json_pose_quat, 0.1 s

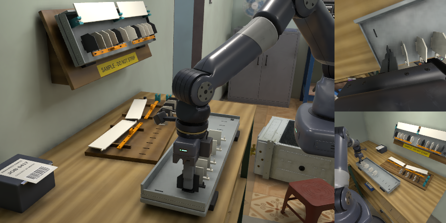R 417 486 68, 0 0 -100, 0 -100 0, 1. Base. Camera 265 1096 467, 30 -89 -34, -94 -33 2
{"arm": {"position": [0.417, 0.486, 0.068], "rotation": [0.002, -1.000, 0.002, -0.001], "gripper": 0.001}, "base": [0.000, 0.000, 0.000]}

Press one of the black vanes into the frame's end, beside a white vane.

{"arm": {"position": [0.417, 0.485, 0.062], "rotation": [0.002, -1.000, 0.002, 0.000], "gripper": 0.000}}
